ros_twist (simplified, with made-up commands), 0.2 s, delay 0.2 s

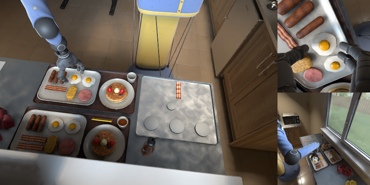R 491 -568 52, -1 1 -100, -77 64 1, 80, tips 0 -52 176, 15 51 178, -15 51 178. Base. Camera 1116 -227 938, -51 6 -86, -1 100 7

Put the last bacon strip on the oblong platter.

twist: {linear: {x: 0.000, y: 0.000, z: 0.003}, angular: {x: 0.00, y: 0.00, z: 0.00}}
gripper: {position: 0.080}
thumb: {thumb_x: 0.000, thumb_y: 0.000, thumb_z: 0.000}
index: {index_x: 0.000, index_y: 0.000, index_z: 0.000}
middle: {middle_x: 0.000, middle_y: 0.000, middle_z: 0.000}
cmd_vel: {linear: {x: 0.000, y: 0.000}, angular: {z: 0.00}}
